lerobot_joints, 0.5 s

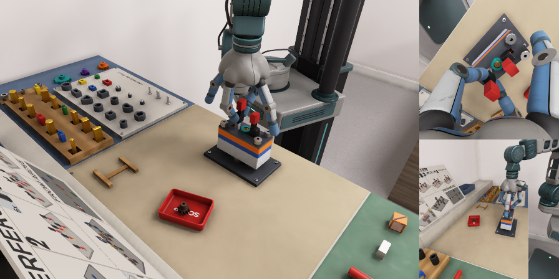R joints -15 -44 -5 112 0 73 39, 373 300 134, 0 0 -100, 94 35 0, 12, tips 0 -15 156, 98 0 156, 0 16 157, -97 0 156. Torso joints 518. Base. Camera 740 841 537, -38 -71 -60, -89 45 3
{"j1.pos": -15.2, "j2.pos": -44.1, "j3.pos": -4.7, "j4.pos": 111.5, "j5.pos": 0.1, "j6.pos": 73.2, "j7.pos": 38.5, "grip.pos": 7, "thumb_x.pos": 0.0, "thumb_y.pos": -14.7, "thumb_z.pos": 156.3, "index_x.pos": 97.6, "index_y.pos": 0.0, "index_z.pos": 155.9, "middle_x.pos": 0.0, "middle_y.pos": 16.1, "middle_z.pos": 156.6, "ring_x.pos": -97.3, "ring_y.pos": 0.0, "ring_z.pos": 155.9, "t1.pos": 518.4, "forward.pos": 0.0, "left.pos": 0.0, "turn_left.pos": 0.0}

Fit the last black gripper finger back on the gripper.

{"j1.pos": -13.3, "j2.pos": -46.7, "j3.pos": -3.3, "j4.pos": 112.5, "j5.pos": 0.1, "j6.pos": 70.9, "j7.pos": 39.3, "grip.pos": 0, "thumb_x.pos": 0.0, "thumb_y.pos": -2.9, "thumb_z.pos": 149.4, "index_x.pos": 97.5, "index_y.pos": 0.0, "index_z.pos": 156.0, "middle_x.pos": 0.0, "middle_y.pos": -3.7, "middle_z.pos": 145.8, "ring_x.pos": -97.2, "ring_y.pos": 0.0, "ring_z.pos": 155.9, "t1.pos": 518.6, "forward.pos": 0.2, "left.pos": 0.1, "turn_left.pos": 0.0}
